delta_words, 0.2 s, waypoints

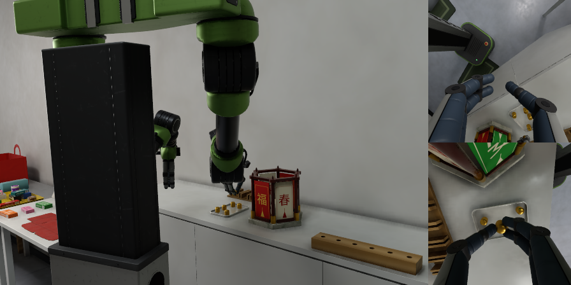R 68 419 1577, -1 100 -6, -71 -5 -71, 8, tips 0 -13 145, 12 13 147, -12 12 146. L -176 349 1443, -2 100 -9, -7 9 99, 19, tips 0 19 145, 12 -18 147, -12 -18 146. Base. Camera 509, 0 14 99, 100 3 0

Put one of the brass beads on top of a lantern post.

R right 109 up 133 away 11 tipaway 3 cw 15 tipleft 3 close 8t500512495i500491497m500492497 L right 1 tipaway 0 open 1t500500500i500500499m500500500 B500500500
